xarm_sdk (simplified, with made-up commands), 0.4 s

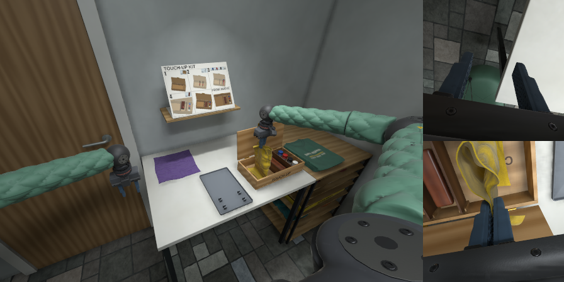R 641 -769 221, 0 0 -100, 16 99 0, 3. L 787 -64 163, 0 0 -100, -18 -98 0, 50. Base. Head -35 32. Camera 137 -59 781, 69 -48 -54, -57 -82 0
right.set_servo_cartesian([640.6, -768.5, 221.3, -179.9, -0.2, 170.9])
right.set_gripper_position(23)
left.set_servo_cartesian([786.9, -63.7, 162.8, -180.0, -0.1, -10.1])
left.set_gripper_position(389)
base.move(0.0, 0.0, 0.0)
head.move(-35.0, 32.1)

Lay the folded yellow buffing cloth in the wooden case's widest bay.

right.set_servo_cartesian([636.5, -793.6, 193.5, -179.9, 0.0, 170.7])
right.set_gripper_position(3)
left.set_servo_cartesian([786.7, -63.8, 162.8, -180.0, -0.1, -10.1])
head.move(-34.9, 32.1)
